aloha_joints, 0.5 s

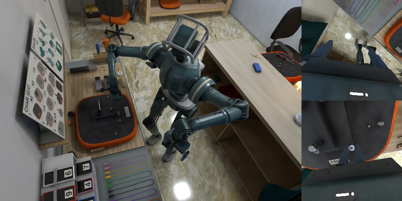R joints 77 56 -87 115 80 -87 84, 403 -228 130, 0 -1 -100, -42 -91 1, 18. L joints -29 130 36 89 124 -91 21, 449 367 385, 0 0 -100, 0 -100 0, 110. Torso joints 448. Base. Camera 850 553 1277, -45 -43 -78, -75 66 7
[-0.502, 2.263, 0.631, 1.557, 2.163, -1.588, 0.373, 1.00, 1.340, 0.977, -1.513, 2.014, 1.397, -1.513, 1.469, 0.16, 0.448, 0.000, 0.000, 0.000]

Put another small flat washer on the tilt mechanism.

[-0.502, 2.263, 0.631, 1.556, 2.163, -1.589, 0.373, 1.00, 1.344, 0.954, -1.524, 2.000, 1.394, -1.503, 1.481, 0.12, 0.448, 0.000, 0.000, 0.000]
